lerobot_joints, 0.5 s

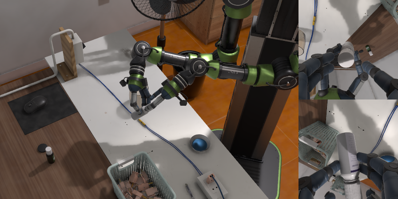R joints 79 -8 110 -113 88 -48, 312 -494 225, 48 33 -81, -87 31 -39, 25, tips 0 -20 143, 12 22 146, -12 23 147. L joints -76 26 74 -48 -50 -90, 307 -459 269, 14 -62 -77, 94 -16 30, 49, tips 0 34 145, 12 -33 146, -12 -33 147. Torso joints 728. Camera 1376 -243 1593, -63 -13 -77, -24 97 3
{"right_j1.pos": 79.1, "right_j2.pos": -7.9, "right_j3.pos": 110.3, "right_j4.pos": -113.0, "right_j5.pos": 87.6, "right_j6.pos": -47.7, "right_grip.pos": 20, "right_thumb_x.pos": 0.0, "right_thumb_y.pos": -20.2, "right_thumb_z.pos": 143.4, "right_index_x.pos": 11.5, "right_index_y.pos": 21.7, "right_index_z.pos": 146.5, "right_middle_x.pos": -11.5, "right_middle_y.pos": 22.6, "right_middle_z.pos": 147.2, "left_j1.pos": -76.5, "left_j2.pos": 26.2, "left_j3.pos": 73.6, "left_j4.pos": -47.5, "left_j5.pos": -49.6, "left_j6.pos": -90.1, "left_grip.pos": 39, "left_thumb_x.pos": 0.0, "left_thumb_y.pos": 33.8, "left_thumb_z.pos": 145.4, "left_index_x.pos": 11.5, "left_index_y.pos": -32.9, "left_index_z.pos": 146.5, "left_middle_x.pos": -11.5, "left_middle_y.pos": -32.7, "left_middle_z.pos": 146.8, "t1.pos": 727.8}

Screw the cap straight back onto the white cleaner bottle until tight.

{"right_j1.pos": 78.7, "right_j2.pos": -4.7, "right_j3.pos": 106.0, "right_j4.pos": -111.8, "right_j5.pos": 85.0, "right_j6.pos": -45.3, "right_grip.pos": 8, "right_thumb_x.pos": 0.0, "right_thumb_y.pos": 6.3, "right_thumb_z.pos": 130.6, "right_index_x.pos": 11.5, "right_index_y.pos": 0.7, "right_index_z.pos": 138.5, "right_middle_x.pos": -11.5, "right_middle_y.pos": -1.7, "right_middle_z.pos": 137.5, "left_j1.pos": -76.5, "left_j2.pos": 23.1, "left_j3.pos": 83.2, "left_j4.pos": -43.9, "left_j5.pos": -54.1, "left_j6.pos": -96.0, "left_grip.pos": 39, "left_thumb_x.pos": 0.0, "left_thumb_y.pos": 33.9, "left_thumb_z.pos": 145.4, "left_index_x.pos": 11.5, "left_index_y.pos": -33.5, "left_index_z.pos": 146.7, "left_middle_x.pos": -11.5, "left_middle_y.pos": -32.5, "left_middle_z.pos": 146.9, "t1.pos": 727.9}
